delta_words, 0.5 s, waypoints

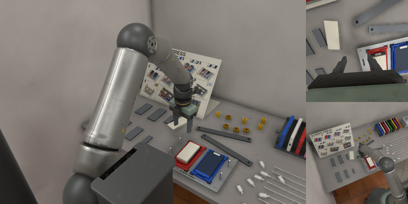R 91 679 837, 0 100 0, 68 0 -73, 64. Camera 757, -3 55 84, 100 5 0

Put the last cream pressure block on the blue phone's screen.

R left 12 down 22 away 95 cw 8
